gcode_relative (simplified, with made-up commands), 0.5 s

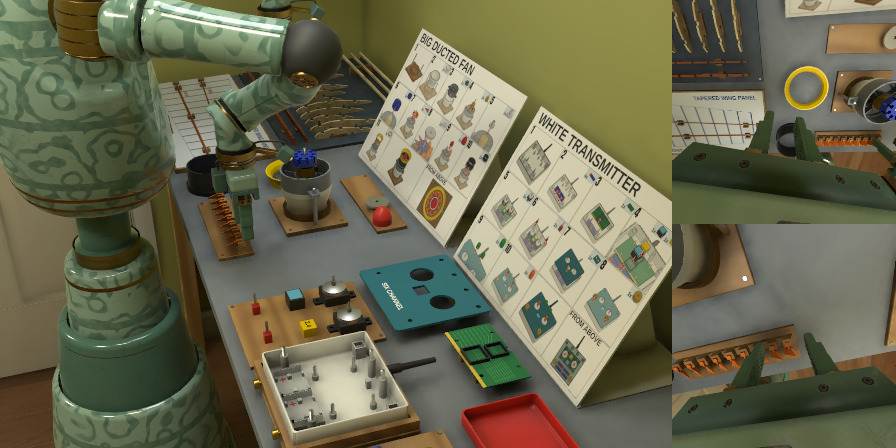R 239 -158 55, 1 -1 -100, -1 -100 1, 55. L 392 150 195, 0 -1 -100, -24 -97 1, 28. Base. Camera 1 -1579 859, 24 84 -49, 95 -29 -3

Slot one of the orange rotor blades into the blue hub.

T1 G91 G1 X-2.6 Y-1.8 Z-2.5 A0.2 B-0.1 C0.4 S14.6
